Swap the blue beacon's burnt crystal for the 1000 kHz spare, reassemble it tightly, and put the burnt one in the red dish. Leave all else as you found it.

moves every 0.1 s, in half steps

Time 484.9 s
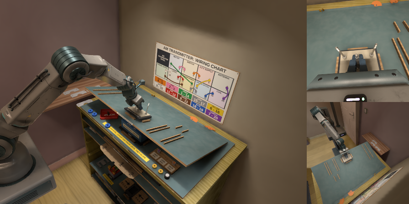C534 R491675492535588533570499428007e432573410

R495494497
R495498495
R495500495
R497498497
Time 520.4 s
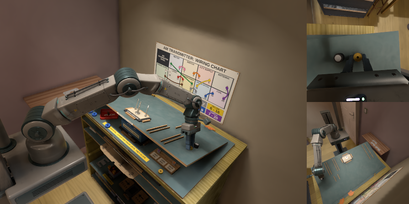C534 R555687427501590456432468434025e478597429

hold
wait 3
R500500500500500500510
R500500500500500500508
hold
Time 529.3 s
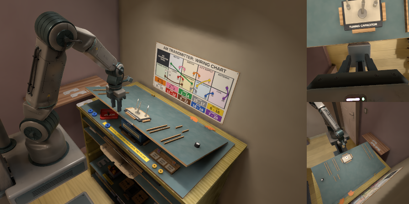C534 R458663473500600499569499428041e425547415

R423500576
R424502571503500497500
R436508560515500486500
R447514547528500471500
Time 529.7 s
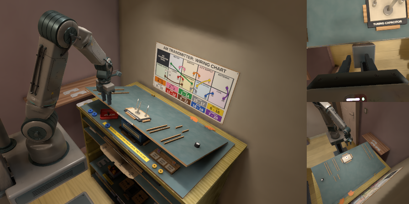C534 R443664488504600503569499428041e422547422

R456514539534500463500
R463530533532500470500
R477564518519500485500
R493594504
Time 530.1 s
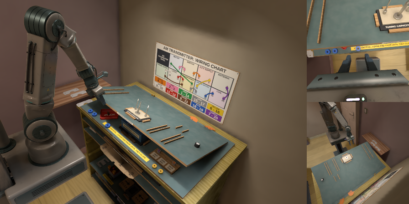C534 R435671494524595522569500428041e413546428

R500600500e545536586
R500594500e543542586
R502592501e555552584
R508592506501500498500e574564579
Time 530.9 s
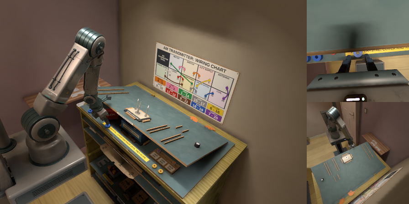C534 R438709497524595522569500428041e439570458

R510528508
R503512503
hold
hold
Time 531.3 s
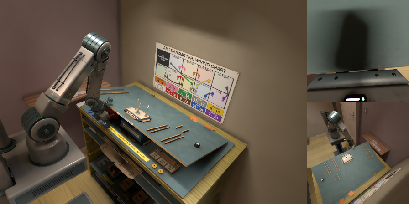C534 R439713498524594523569500428041e443574460

hold
R500504500
R500510500
R500516502
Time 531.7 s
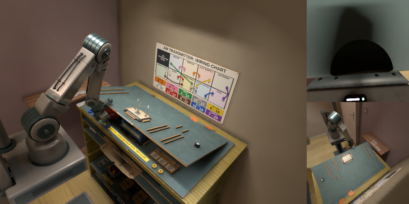C534 R439714498524594523569500428041e443575461

R500516500
R502512500
R502508500
R500504500
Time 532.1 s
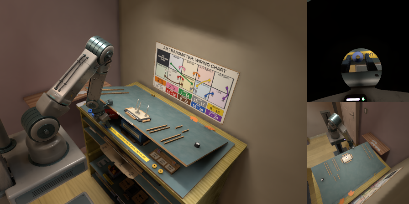C534 R439716498524594523569500428041e446578462

hold
hold
R500500500500500500488
hold
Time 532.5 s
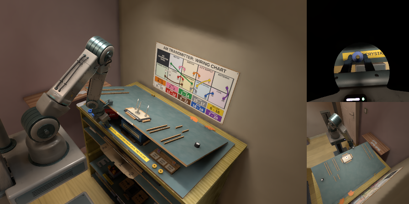C534 R439716498524594523569500428032e446578462

hold
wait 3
R500492500
R500482498
R494472493
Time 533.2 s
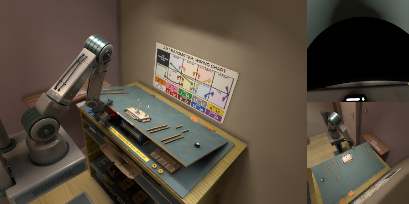C534 R439714498524594523570500428032e445576461

R489462488e467460483
R484444485e450440471
R482424484e430424455
R484406483e407412438
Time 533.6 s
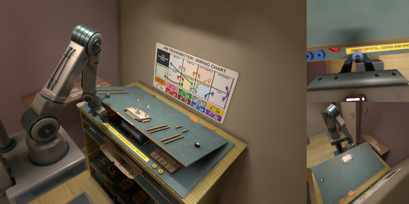C534 R436701495524594523569500428032e435565455

R489396486e396412426
R492398494e413428418
R498404499e441446415
R500410500499500502500e457460416
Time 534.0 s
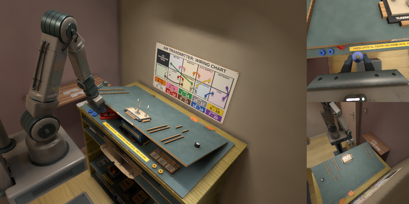C534 R435681494524594523569500428032e418550439

R500410502e460468419
R503414503e458476428
R520444514496514499500e485490471
R539482528493534497500e524510525
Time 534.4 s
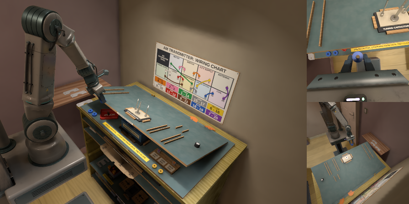C534 R437666496526595520565499424032e411545425

R570514551488564495500e568534579
R596526566484590493500
R608532573480602494500
R608532575477604497500
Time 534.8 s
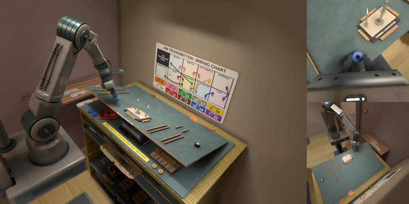C534 R457671509532594489508486401032e427556446

R599532571477600499500
R585532564480592503500
R574532561484586504500
R561532551487574505500e553628576
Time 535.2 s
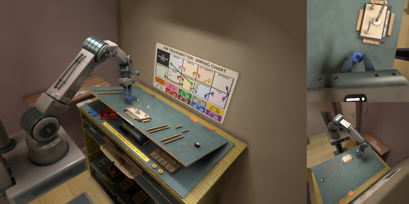C534 R474678522512591460447472420032e440581469

R549534542491558506500
R528534524495534503500
R508532506
R498522499500502500500
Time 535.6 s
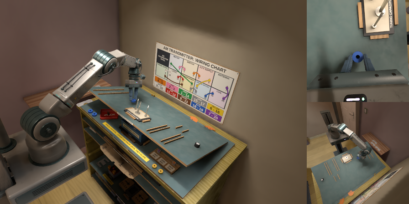C534 R478685526501589455432467434032e446598478

hold
hold
R500498500
hold
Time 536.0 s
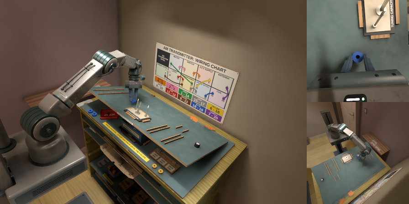C534 R478686526501589455432467434032e446598478

R498502499
R497506497
R497510495
R497516495
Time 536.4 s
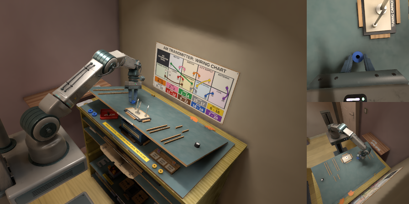C534 R478687525501589455432468434032e446598477

R497516495
hold
R498500500
hold
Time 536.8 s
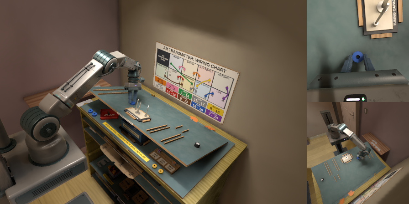C534 R477689525501589455432468434032e446598477

hold
R500500500
R500502498
R500504498
R500506498
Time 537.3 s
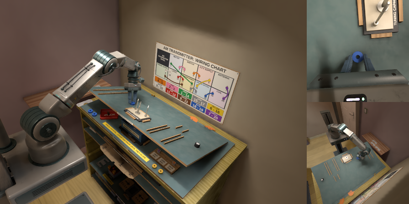C534 R477689525501589455432468434032e446598478

hold
R500500500
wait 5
R500500500500500500510
R500500500500500500508
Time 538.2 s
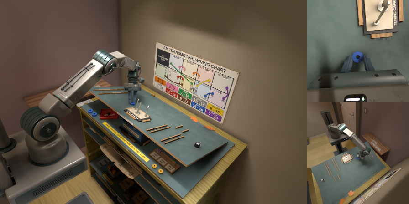C534 R477689525501589455432467434042e446599478

hold
hold
hold
hold
R500500500500500500489
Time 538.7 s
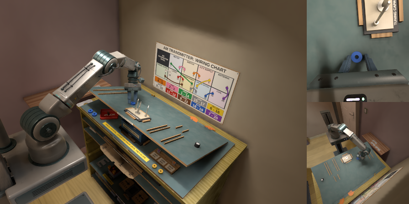C534 R477690525501589455432467434032e446599478

hold
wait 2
R502492500
R503482503
R508464506
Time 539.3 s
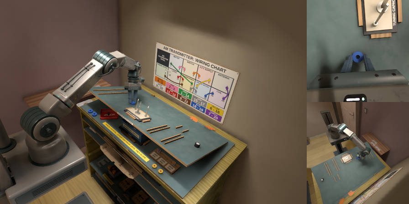C534 R477688525501589455432467434032e446598478

R508454508501496498500
R492450494503482497500
R471454474507464494500
R448458455511442493500
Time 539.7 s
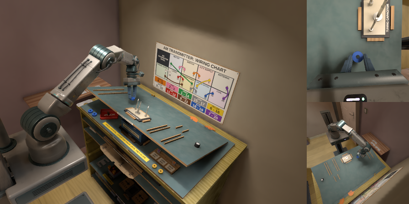C534 R476679524508590458441471425032e443588474

R435464443513426493500e450372417
R423468436515414494500e442374403
R411470428518406496500e432380387
R400470425520400499500
